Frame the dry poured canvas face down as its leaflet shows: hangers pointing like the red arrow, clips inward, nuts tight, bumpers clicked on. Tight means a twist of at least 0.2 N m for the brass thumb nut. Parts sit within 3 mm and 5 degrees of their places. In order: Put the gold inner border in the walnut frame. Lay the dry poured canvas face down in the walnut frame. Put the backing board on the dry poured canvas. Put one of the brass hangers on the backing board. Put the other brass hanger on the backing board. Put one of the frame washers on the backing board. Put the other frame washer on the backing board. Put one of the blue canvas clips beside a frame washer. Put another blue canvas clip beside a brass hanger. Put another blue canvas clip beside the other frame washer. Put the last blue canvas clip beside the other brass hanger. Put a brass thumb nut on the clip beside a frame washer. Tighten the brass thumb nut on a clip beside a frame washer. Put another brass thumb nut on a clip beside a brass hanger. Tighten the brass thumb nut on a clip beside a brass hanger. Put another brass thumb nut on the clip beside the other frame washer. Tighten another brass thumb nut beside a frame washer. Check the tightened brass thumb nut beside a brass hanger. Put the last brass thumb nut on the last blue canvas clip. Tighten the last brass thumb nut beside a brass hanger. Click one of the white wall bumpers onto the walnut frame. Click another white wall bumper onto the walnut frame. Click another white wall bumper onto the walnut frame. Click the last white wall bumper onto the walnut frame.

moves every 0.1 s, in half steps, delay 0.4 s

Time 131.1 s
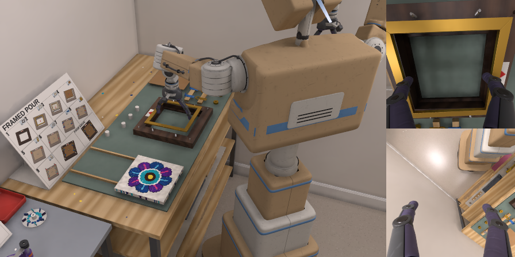C537 R648699659500600499406500466126t500426646i500574647e683608618 L484769632500600500406500534126t500572645i500417641e483673584

L499498496t500509497
L499498494
L498498492i500485491
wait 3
Lt500511496
hold
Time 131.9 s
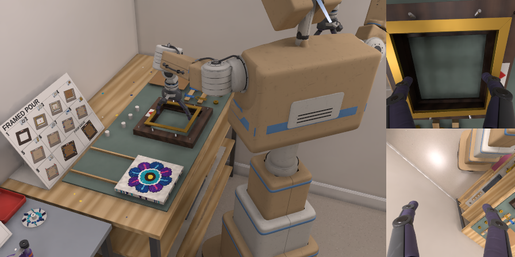C537 R648699659500600499406500466126t500426646i500574647e683608618 L484769631500600500406500534126t500571645i500416641e483673583

Li500487492
hold
hold
Lt500511495
hold
hold
hold
hold
hold
hold
Lt500510496
hold
hold
hold
Lt500510497
Lt500509497i500486491
hold
hold
hold
hold
Lt500510496
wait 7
Lt500511495
hold
hold
Li500486491
Lt500510496
hold
hold
hold
Lt500509497
hold
hold
hold
hold
hold
hold
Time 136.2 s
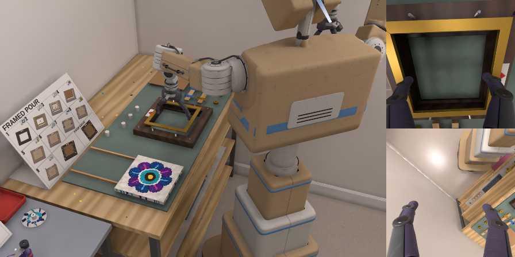C537 R648699659500600499406500466126t500426646i500574647e683608618 L484769631500600500406500534126t500572645i500417641e483673583

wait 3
Lt500510496
hold
hold
Li500485491
hold
hold
L502498498
L502502500500500502500
L504506501
L504508501
L502506502t500511495
L503506504502500502500
L503506504i500486491
L504506499
L504504497t500511496
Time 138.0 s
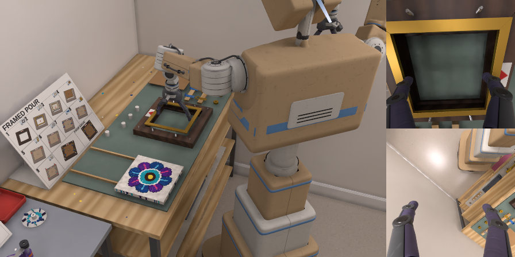C537 R648699659500600499406500466126t500426646i500574647e683608618 L484771632499600500406499534126t500572645i500417641e485674584

L501502496
L499502496t500510496
L499504494
L501504494i500485491
L499504494
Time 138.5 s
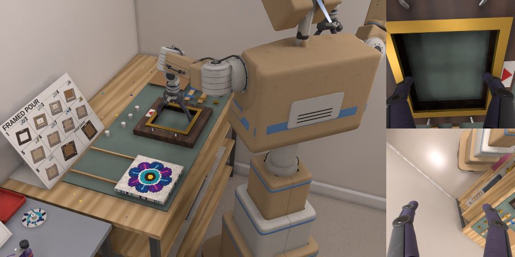C537 R648699659500600499406500466126t500426646i500574647e683608618 L485773633499600501406498534126t500572644i500418642e487676585

L499504496t500509497
L502504498
L502506498
L501508496
L501508496t500510496i500486491
